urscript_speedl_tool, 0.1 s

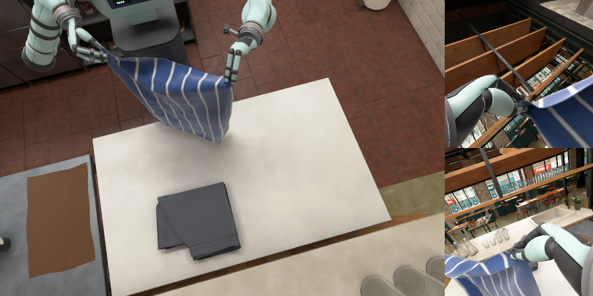R -332 562 430, 86 44 -27, -31 0 -95, 0, tips 13 37 105, 18 43 106, 4 43 106. L -3 563 345, -28 54 -79, 18 84 51, 0, tips 13 -36 104, 18 -42 105, 3 -37 104. Base. Camera 1943, -4 96 28, 100 4 0

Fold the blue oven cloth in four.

speedl(in_tool([0.061, 0.005, -0.010, 0.00, 0.00, 0.00]), a=5) # right
rq_move(255) # right
set_thumb([0.000, 0.000, 0.000]) # right
set_index([0.000, 0.000, 0.000]) # right
set_middle([0.000, 0.000, 0.000]) # right
speedl(in_tool([-0.033, -0.068, -0.028, 0.00, 0.00, 0.00]), a=5) # left
rq_move(255) # left
set_thumb([0.000, 0.000, 0.000]) # left
set_index([0.000, 0.000, 0.000]) # left
set_middle([0.000, 0.000, 0.000]) # left
set_base([0.000, 0.000, 0.00])
